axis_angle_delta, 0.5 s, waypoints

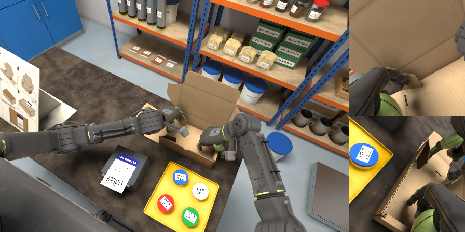R 476 -204 27, 1 -22 -98, -2 98 -22, 50, tips 16 0 125, 14 86 126, 6 44 70, -10 40 62, -22 39 56. L 500 -34 46, 13 -10 -99, -99 -5 -12, 77, tips 15 -1 125, 23 -92 125, 6 -94 125, -10 -40 66, -21 -39 59. Base. Camera 100 -181 702, 55 21 -81, 45 -89 7

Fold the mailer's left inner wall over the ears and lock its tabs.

right position: -0.3 -0.1 -0.8; rotation: -0.91 0.39 0.12 1.4; gripper: 5.3; thumb: 0.0 0.1 0.0; index: 0.1 0.7 -0.1; middle: 0.0 0.0 0.2; ring: 0.0 0.0 0.2; little: 0.1 0.0 0.1
left position: -1.5 7.2 2.2; rotation: -0.05 0.99 -0.15 7.1; gripper: 7.5; thumb: 0.0 0.0 -0.1; index: 0.0 0.0 0.0; middle: 0.0 0.1 -0.1; ring: 0.0 0.0 0.1; little: 0.0 0.0 0.0
base: 0.0 0.0 0.0
